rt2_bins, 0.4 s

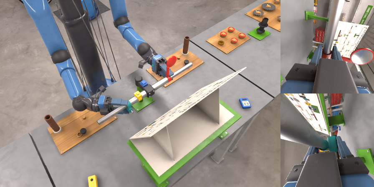R 675 -132 157, 70 71 1, 1 0 -100, 58. L 670 140 171, 99 -4 -11, 11 0 99, 32. Base. Camera 1191 -371 973, -52 33 -79, 60 80 -6

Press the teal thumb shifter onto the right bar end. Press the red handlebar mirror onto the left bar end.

0 128 128 128 128 128 129 58 128 128 128 127 128 128 126 128 128 128
